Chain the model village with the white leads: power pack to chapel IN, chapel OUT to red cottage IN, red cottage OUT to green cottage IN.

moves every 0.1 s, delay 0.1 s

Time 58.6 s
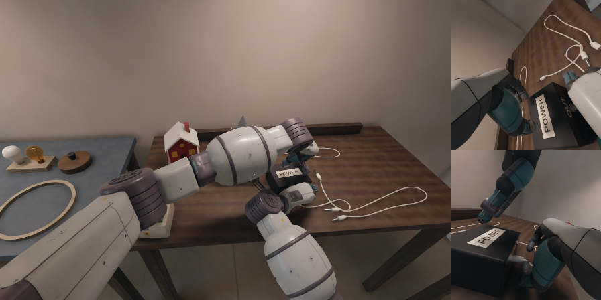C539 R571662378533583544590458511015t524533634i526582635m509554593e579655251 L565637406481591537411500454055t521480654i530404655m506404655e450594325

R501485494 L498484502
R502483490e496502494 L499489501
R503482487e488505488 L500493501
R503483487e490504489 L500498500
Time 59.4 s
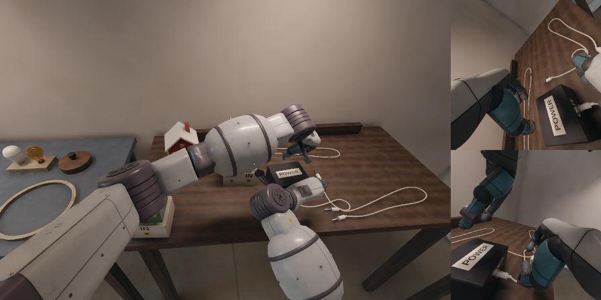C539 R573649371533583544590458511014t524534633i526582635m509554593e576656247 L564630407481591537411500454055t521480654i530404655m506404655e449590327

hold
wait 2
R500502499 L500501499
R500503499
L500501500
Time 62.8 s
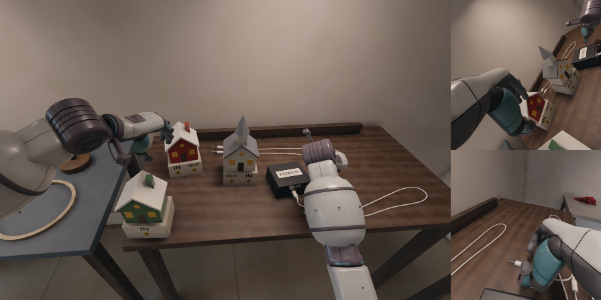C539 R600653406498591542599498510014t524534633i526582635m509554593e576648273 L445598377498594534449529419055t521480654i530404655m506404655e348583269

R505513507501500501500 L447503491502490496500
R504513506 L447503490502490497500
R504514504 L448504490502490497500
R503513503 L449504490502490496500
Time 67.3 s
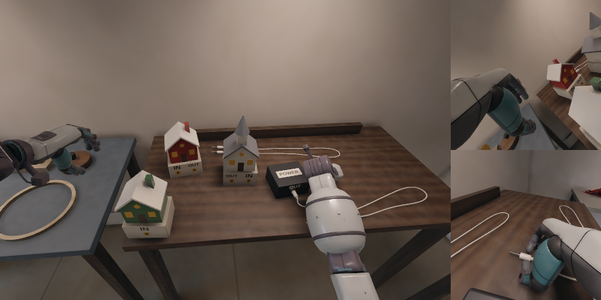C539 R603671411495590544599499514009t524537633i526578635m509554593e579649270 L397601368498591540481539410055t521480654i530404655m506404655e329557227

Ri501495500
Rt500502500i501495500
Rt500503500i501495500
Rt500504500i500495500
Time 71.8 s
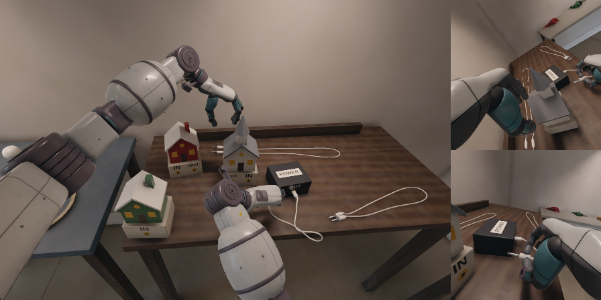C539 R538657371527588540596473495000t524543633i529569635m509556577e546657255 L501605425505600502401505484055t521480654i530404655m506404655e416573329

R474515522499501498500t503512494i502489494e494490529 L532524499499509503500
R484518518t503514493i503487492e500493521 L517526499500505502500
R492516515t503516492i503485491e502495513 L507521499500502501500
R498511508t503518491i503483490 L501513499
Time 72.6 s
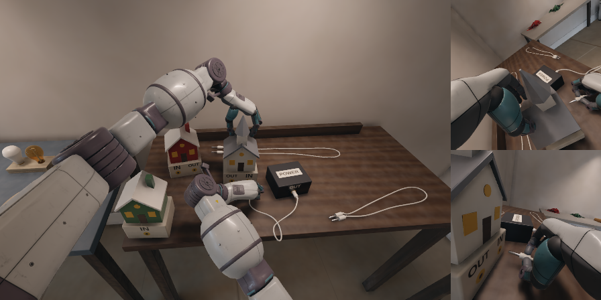C539 R525666383531587539595469494000t525543633i528569636m509556578e543652270 L515617425500600500400500498055t521480654i530404655m506404655e434573333

Rt502509496m500500499
hold
Rm500500501 L499500501
hold
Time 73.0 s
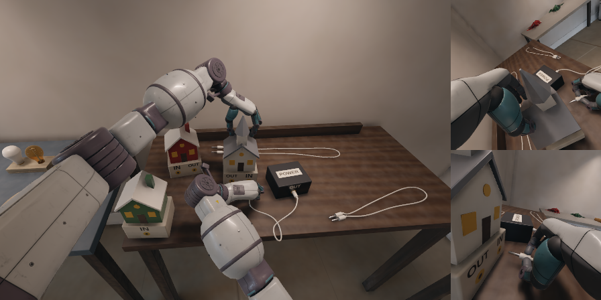C539 R525666382530587539595469494000t525543633i527569636m509556577e543652269 L515617425500600500400500498055t521480654i530404655m506404655e434573333

hold
hold
R500500502499499499500 L500500500500501500500
R501500504498497499500 L500501499
R501500506498496500500
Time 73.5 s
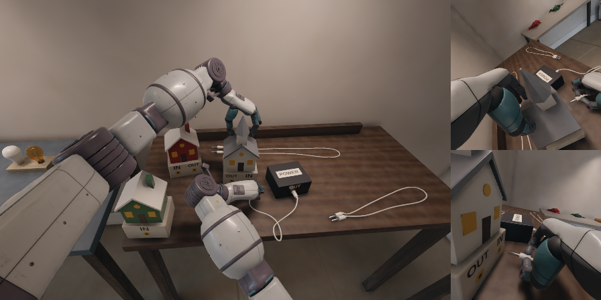C539 R525666383531587539595469495000t525543633i527569636m509556578e543652270 L515617425500600500400500499055t521480654i530404655m506404655e434573333

R501500506498497501500 L500501499
R500500506 L500501499
R500500506
R500500505 L499502499
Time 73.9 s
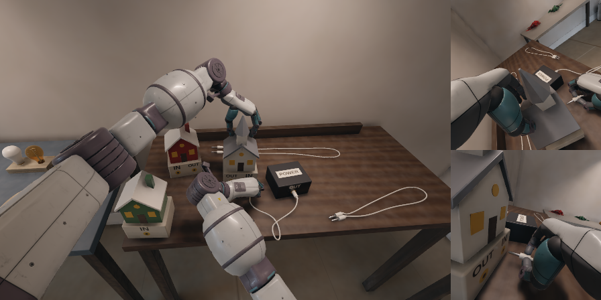C539 R526666385529588537595469500000t525543633i527569636m509556578e544651271 L515617425500600500400500499055t521480654i530404655m506404655e434573333

R500499506 L499502499
R500500506 L500502499
R500500506
R500500505 L500501500
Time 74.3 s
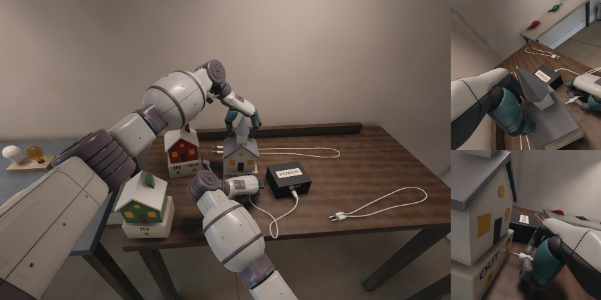C539 R526666388529588537595469500000t525543633i527569636m509556578e543650273 L515618424500600500400500499055t521480654i530404655m506404655e433574332

R499500505
R499500506
R500499506
R500500505
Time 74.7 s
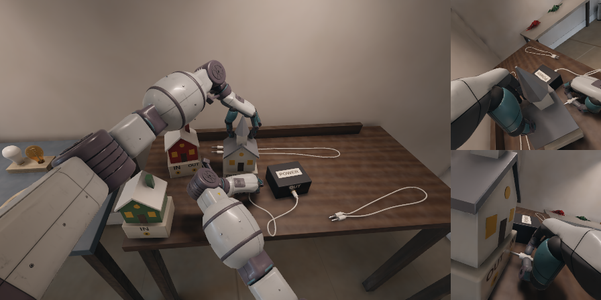C539 R526666390529588538595469500000t525543633i527569636m509556578e543650275 L515619424500600500400500499055t521480654i530404655m506404655e433574332

hold
Rm500500501
Rt502512494i503488493
Rt502514493i503487492
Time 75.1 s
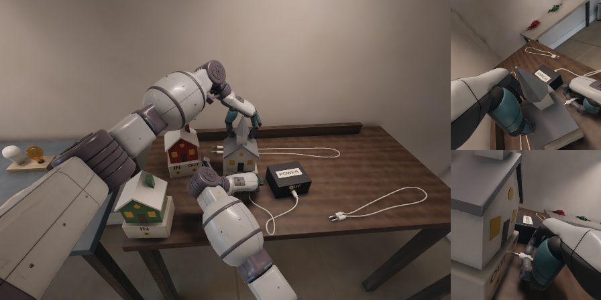C539 R526666391529588538595469500000t525543633i527569636m509556578e542649276 L515618424500600500400500499055t521480654i530404655m506404655e433574332

R500500502t502517492i503484490 L500503501t500496500i500503500m500504500
R500500503500499500500t502518491i502481488 L500510501t500497500i500501500m500501500
R499500505499498500500t503519490i502480487 L500516501t501489498i500507499m500504499
R499500505i503481487 L500520501t501494499i500503499m500501499
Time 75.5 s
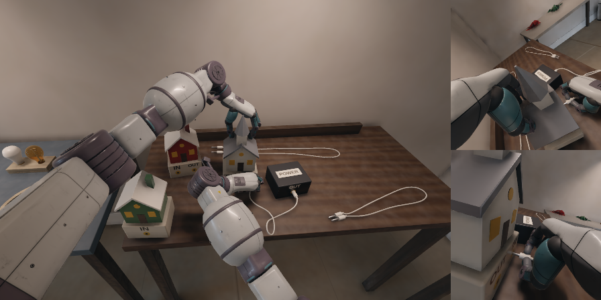C539 R526666392529588538595469500000t525543633i529569636m509556579e542649276 L515619425500600500400500499052t521479654i530406655m506407655e434574333

R500501509 L500523501i500502500
R500501517500499500500i504481488
R500501523 L500522502
R499500526e498492519
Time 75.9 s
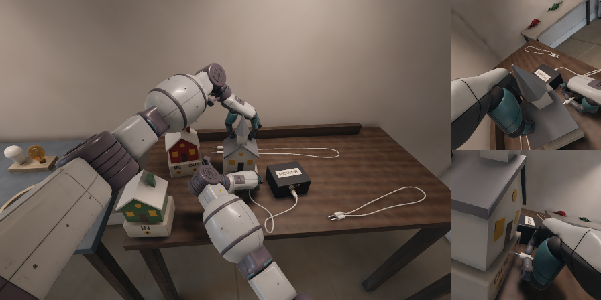C539 R526666395529588538595469501000t524543633i527569636m509556579e542648280 L515620426500600501400500499052t520479652i529408654m505405654e435575334

R499500524t503519490
R500499518
hold
hold
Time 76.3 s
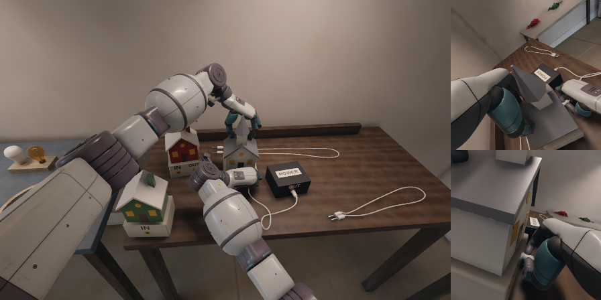C539 R526666400529588538595469501000t521544632i527570636m509556579e542646284 L515620426499600501400499499053t519479652i529407654m505405654e435575335

hold
R501500509
R501500505
R501500503
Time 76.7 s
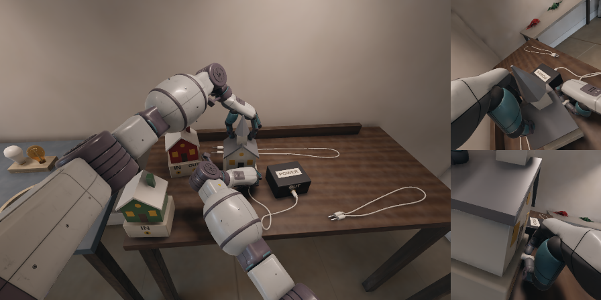C539 R526666400528588538595469501000t520544632i527570636m509556579e542647283 L515620426499600501400499499053t520479652i529407654m506405654e435575334

R501500502
R500500501 L499521502499500499500
R500500501
R500500501
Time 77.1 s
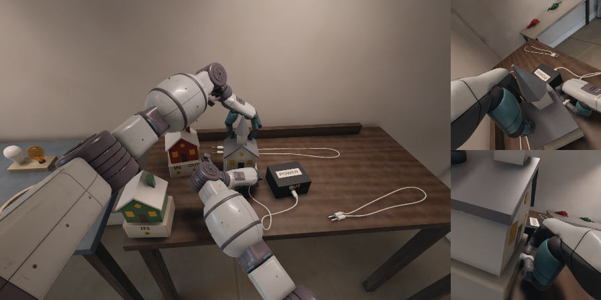C539 R526666399528588538595469501000t522544633i528570636m509556579e542647282 L515620425499600501400499499053t520479652i530407654m506405654e435575334

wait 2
Rt502510495i502490494 L499514503t501496500i500501500m500501500
R500500500t499500500i500499500 L499507503t501500500i500500501m500501500
Rt500499500i500501500 L499503502t500501500i500499500m500499500
R500500499t500499500 L499499502
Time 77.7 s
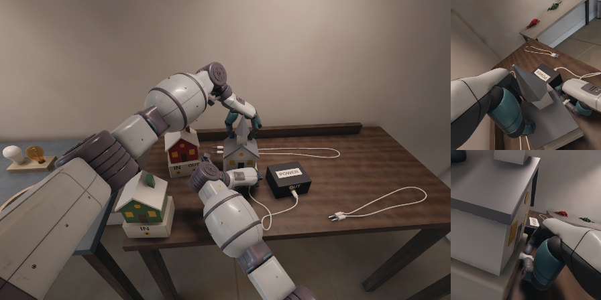C539 R526665398528588538595469502000t522543633i528570637m509556579e542647281 L515620425499600501400499499053t521479652i530407655m506405654e434575333

R501501498t501499500i500501500 L499495502t499502500i500499499m500498500
R501501497 L500489501t499502500i500498500m500498500
R500499495t500495500i499505499m500500501 L500485500t500502500i500495500m500498500
R500498493t501491501i499510499m500499506 L500483500m500498500
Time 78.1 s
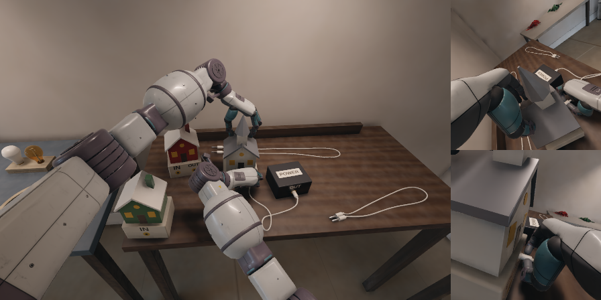C539 R526665396528588538595469502003t522541633i528571637m509556579e542647279 L515617424500600501400500499056t521481652i530406654m506403654e434573332

R500495492t501490500i498511499m500500507 L499481500t501501501
R500491492t502495500i499507499m500500507 L500479501
R500487491t501500500m500500507 L500480501e499487503
R501485490t501502500m500499506 L500483500t500501500e499488503
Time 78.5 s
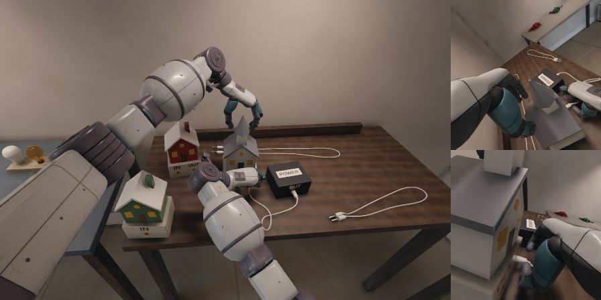C539 R526661394528588538595469502017t523532633i526582635m509556585e543648278 L514607425500600501400500499061t521483653i530401654m506401654e433569334

R501482488t500502500m500499505 L499487500
R500481486 L499490501
R500482486
R500485488m500500501 L500502500
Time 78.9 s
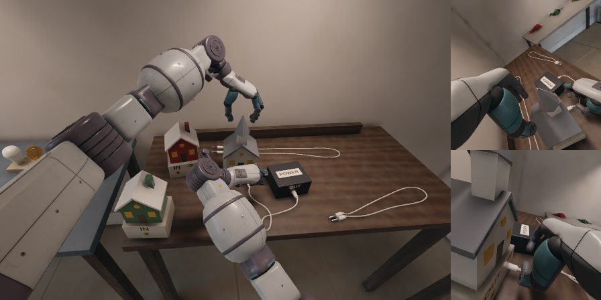C539 R526653389528588538595469502014t524534633i526582635m509555592e544649277 L514600425500600501400500499062t521483653i530401654m506401654e433565335

R500492494
R500498498
L500502500
hold
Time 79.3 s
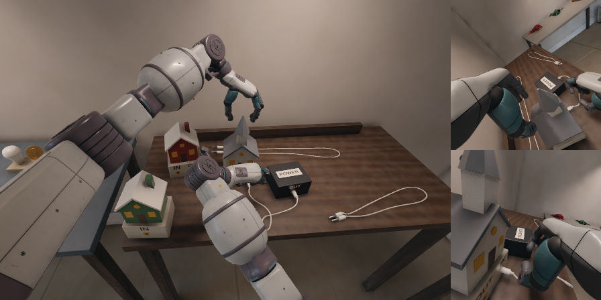C539 R526648386528588538595469502014t524534633i526582635m509555593e544649276 L514600425500600500400500499062t521484653i530401654m506401654e433565335

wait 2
R500502500
L501503499
R500502500
L500502500
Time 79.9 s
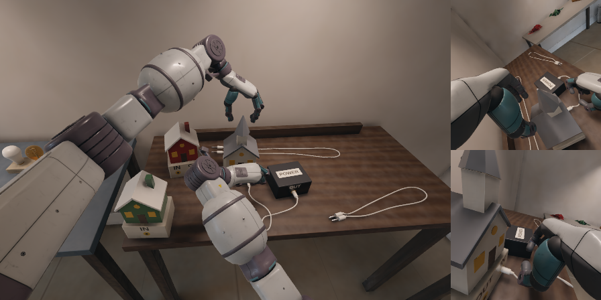C539 R526649386528588538595469502014t524534633i526582635m509555593e544649276 L515601425500600500400500499062t521484653i530401654m506401654e433565335

hold
hold
R501499495499496499500 L493501500500497499500
R502497490499492499500 L486501500500493498500
R502494485498489499500 L479501500501491497500
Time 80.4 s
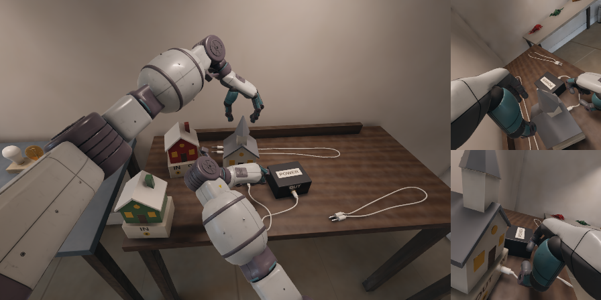C539 R526649385528588538595468504014t524534633i526582635m509555593e545649275 L514601425501600501400501498062t521484653i530401654m506401654e432566334

R502492483498487499500 L476499499501490497500
R502491481498485499500 L472500498501489497500
R503491479497485499500 L471501498501488497500e462511486
R503489478497486498500 L471501497501489497500e463510485
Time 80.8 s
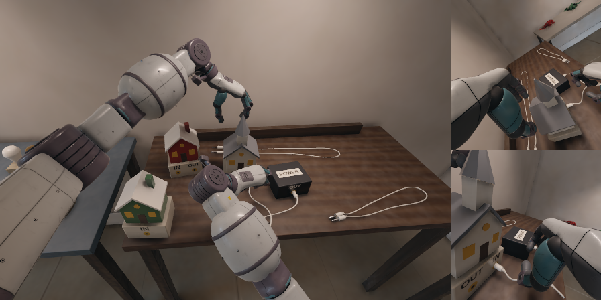C539 R527646379523589540592467520014t524534633i526582635m509555593e555653268 L505600425504600502401504485062t521484653i530401654m506401654e419571330

R502488477496488498500 L472501496502491497500e467510485
R502490478496491498500 L476503496502493497500e472510486
R501491481496493498500 L481502497501494498500
R500495489 L489501498500496499500
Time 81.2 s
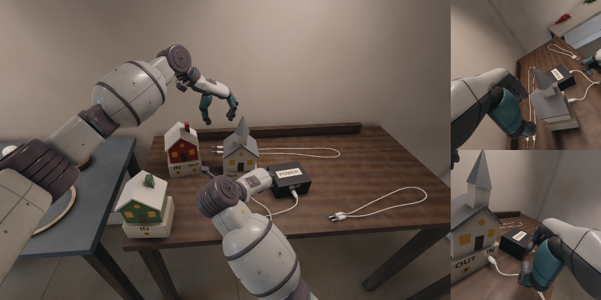C539 R527640369517590539585467541014t524534633i526582635m509555593e564654263 L492601424508600506405509469062t521484653i530401654m506401654e404575324

hold
hold
hold
hold
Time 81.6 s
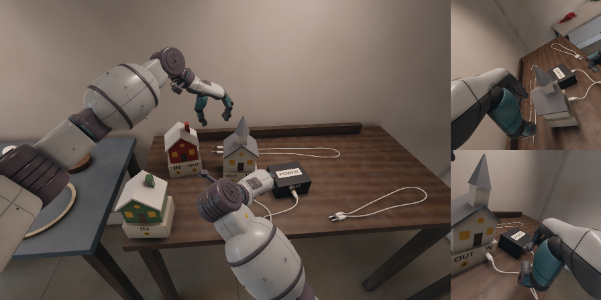C539 R527639366517591538583467544014t524534633i526582635m509555593e566654262 L489601423509599507407510466062t521484653i530401654m506401654e401576323

hold
hold
R500499500 L500499500
hold
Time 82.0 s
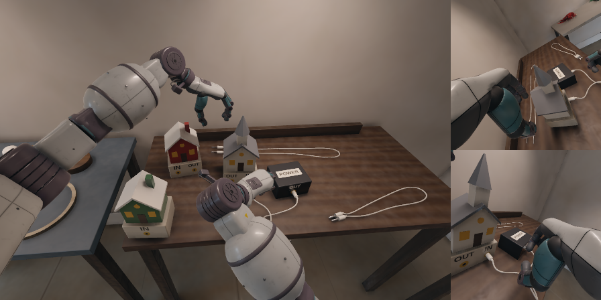C539 R527639366517591538583467544014t524534633i526582635m509555593e565654262 L489601423508599506407510466062t521484653i530401654m506401654e401576323

R500500500500499500500
hold
hold
B500499501
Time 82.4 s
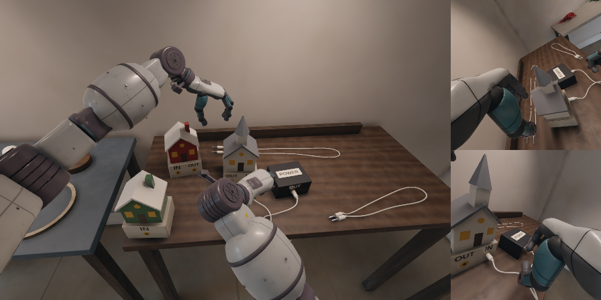C539 R527639366516591538583467545014t524534633i526582635m509555593e566654262 L489601423508599506407510466062t521484653i530401654m506401654e401576323

B500496506
B500491513
B500486520
B501482525
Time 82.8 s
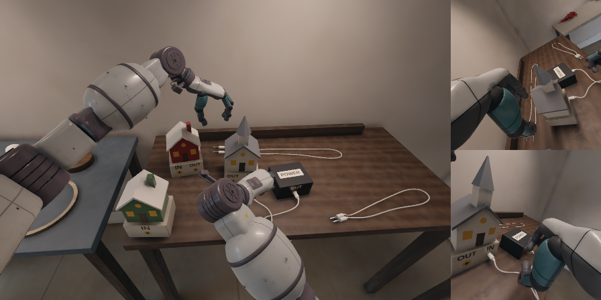C539 R527639366516591538583467545014t524534633i526582635m509555593e566654262 L489601423509599506407510466062t521484653i530401654m506401654e402576323

B501477531
B501474537
B501471542
B502468545
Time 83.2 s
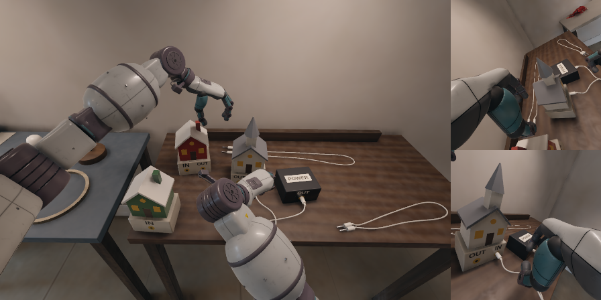C539 R527639366516591538583467545014t524534633i526582635m509555593e566654262 L489601423508599506407510466062t521484653i530401654m506401654e401576323

B502465549
B502464551
B502463553
B502462553
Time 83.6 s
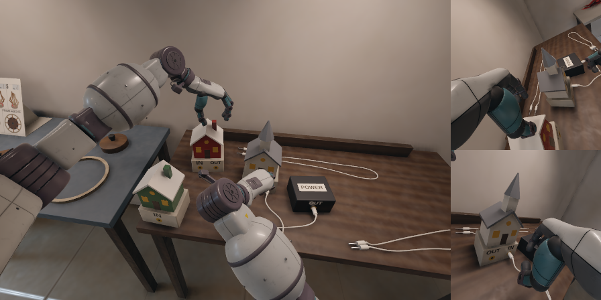C539 R527639366516591538583466545014t524534633i526582635m509555593e567654263 L489601423509599506407510466062t521484653i530401654m506401654e401576321

B503462553
B503463552
B502464551
B502466548
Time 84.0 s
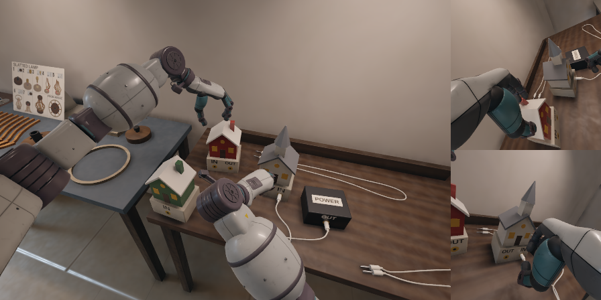C539 R527639366516591538583467545014t524534633i526582635m509555593e566654262 L489601423509599507407510466062t521484653i530401654m506401654e401576323

L499500500 B502469545
B501472540
B501475535
B501479530
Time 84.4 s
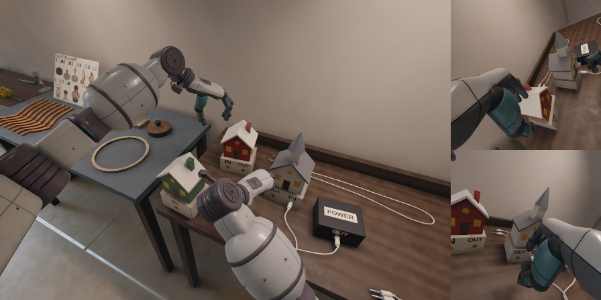C539 R527639366516591538583467545014t524534633i526582635m509555593e565654262 L489601423508599506407510466062t521484653i530401654m506401654e401576323

B500483524
B500488518
B500492511
hold
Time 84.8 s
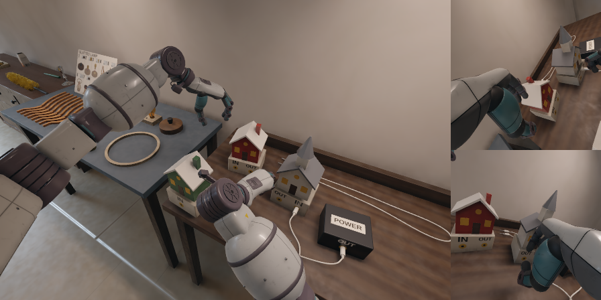C539 R527639366516591538583467545014t524534633i526582635m509555593e565654262 L489601423508599506407510466062t521484653i530401654m506401654e401576323

hold
hold
R503493510499496502500t500497500i499502500
R508486521499492504500
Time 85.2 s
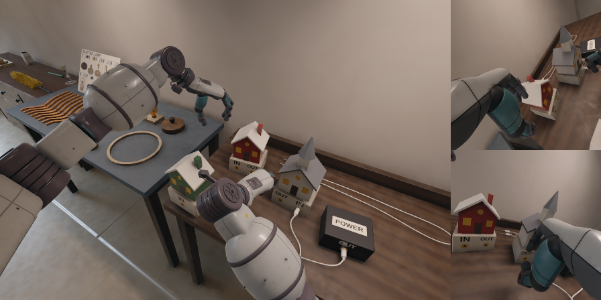C539 R527639366516591538583467545014t524534633i526582635m509555593e566654262 L489601423508599506407510466062t521484653i530401654m506401654e401576323

R512479531499489506500
R513477535498487508500e514490522
R515475539498485508500e517487526
R516473541498484508500e517486527
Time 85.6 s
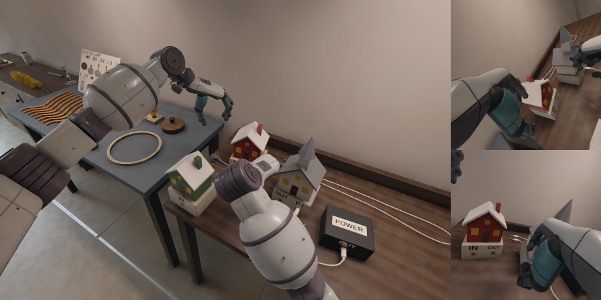C539 R530633376506593537579473555017t524532633i525584635m509555593e570651269 L489601423508599506407510466062t521484653i530401654m506401654e401576323

R517473542498483508500e516485528
R517473541498483509500e516483528
R519477540498483508500e517482526
R520480539498483508500e518481524
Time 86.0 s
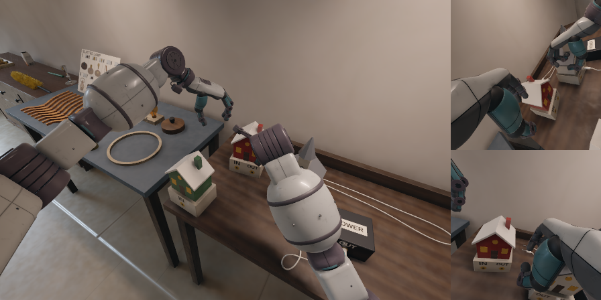C539 R537621395485594531564486575018t524532633i525584635m509555593e576645281 L489601423508599506407510466062t521484653i530401654m506401654e401576323

R521487536498483508500
R521491534499483507500
R523500531499483507500
R525508527499483507500
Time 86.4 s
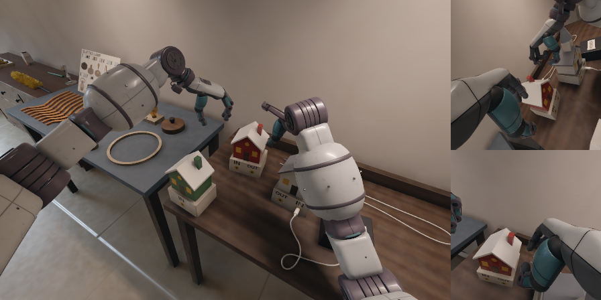C539 R544615410469593521544495589018t524532633i525585635m509555593e584637291 L489601423508599506407510466062t521484653i530401654m506401654e401576323

R527519522500483507500
R528527518500483507500
R529536513500484507500
R529542509501485506500
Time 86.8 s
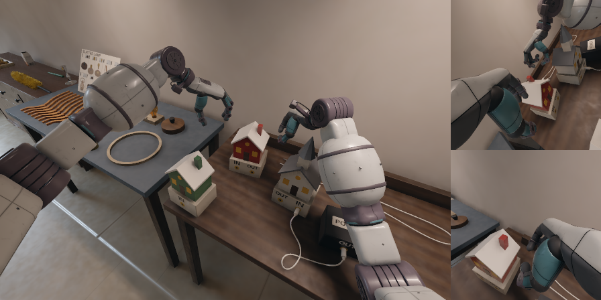C539 R554622419456589509520500598018t524532633i525585635m509555593e592633292 L489601423508599506407510466062t521484653i530401654m506401654e401576323

R529546504501486505500
R528547501501488505500
R525548501500489505500
R522548502500490504500
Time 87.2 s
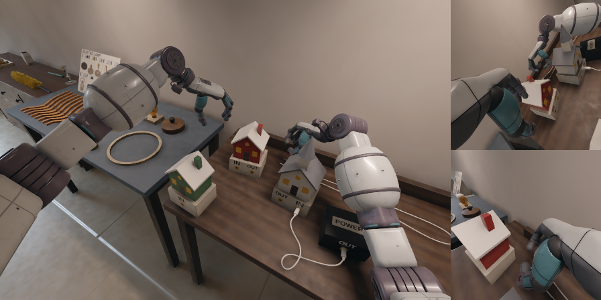C539 R566640421448586499499500600018t524532633i525585635m509555593e599632289 L489601423508599506407510466062t521484653i530401654m506401654e401576323

R516544506500493503500
R510539509500495502500
R503531511
R500524510
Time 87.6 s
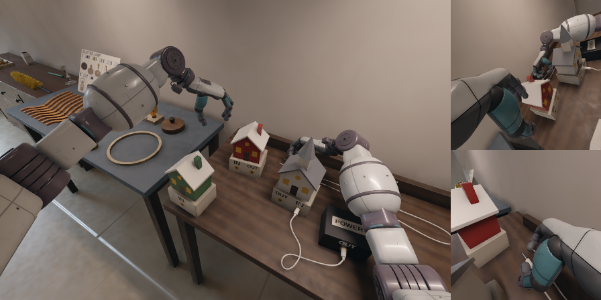C539 R573659423444583492487500599018t524532633i525585635m509555593e599631291 L489601423508599506407510466062t521484653i530401654m506401654e401576323

R499514506
hold
R501500500
hold
